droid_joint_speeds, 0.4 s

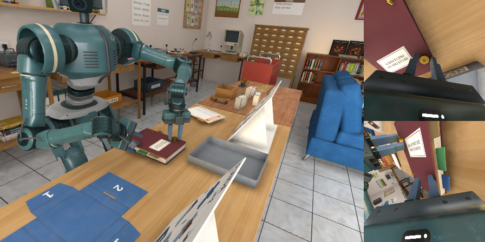R joints 6 17 -11 111 -109 89 29, 372 -63 58, 0 83 -56, -1 -56 -83, 20. L joints 77 21 -93 87 -102 82 -154, 472 61 51, 0 1 -100, 66 75 0, 32. Torso joints 398. Base. Camera 893 -672 493, -43 81 -40, 86 50 8

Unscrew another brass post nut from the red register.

[0.00, 0.00, 0.00, 0.00, 0.00, 0.00, 0.00, 0.82, 0.00, 0.00, 0.00, -0.01, 0.00, -0.01, -0.02, 0.71, 0.000, 0.000, 0.000, 0.000]
